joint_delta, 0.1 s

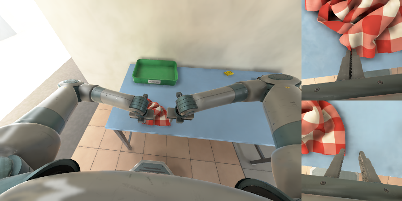R joints 80 33 -105 136 57 -86 108, 434 -119 58, 21 -1 -98, -1 -100 1, 39. L joints 67 28 -96 131 53 -94 102, 432 80 27, 19 0 -98, -2 -100 0, 2. Torso joints 732. Base. Head 5 52. Camera 130 7 649, 61 5 -79, 9 -100 0

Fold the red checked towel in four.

L520499525506551491498498 B500500500
